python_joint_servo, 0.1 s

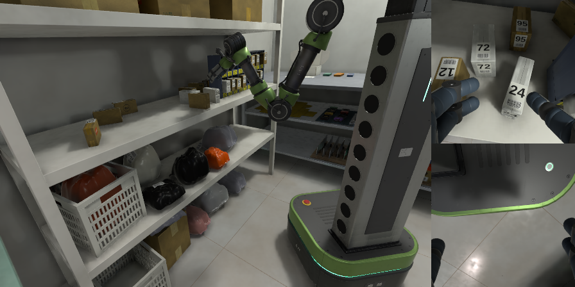R joints -5 -45 100 3 -95 4, 32 -218 446, 0 0 -100, 100 0 0, 126, tips 0 -75 146, 12 74 147, -12 74 147. L joints 64 14 136 52 -107 93, 384 598 957, 47 55 -69, 75 -66 -2, 52, tips 0 35 146, 12 -34 147, -12 -34 147. Torso joints 448. Base. Camera -777 726 1114, 91 -9 -41, -12 -99 -6
right.servo_j([-0.088, -0.777, 1.737, 0.058, -1.655, 0.073])
right.gripper.move(0.126)
right.move_thumb(0.000, -0.075, 0.146)
right.move_index(0.012, 0.074, 0.147)
right.move_middle(-0.012, 0.074, 0.147)
left.servo_j([1.118, 0.251, 2.367, 0.913, -1.861, 1.622])
left.gripper.move(0.052)
left.move_thumb(0.000, 0.035, 0.146)
left.move_index(0.012, -0.034, 0.147)
left.move_middle(-0.012, -0.034, 0.147)
torso.move(0.448)
base.move(0.000, 0.000, 0.000)

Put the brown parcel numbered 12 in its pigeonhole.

left.servo_j([1.290, 0.257, 2.275, 1.004, -1.859, 1.490])
left.move_index(0.012, -0.035, 0.147)
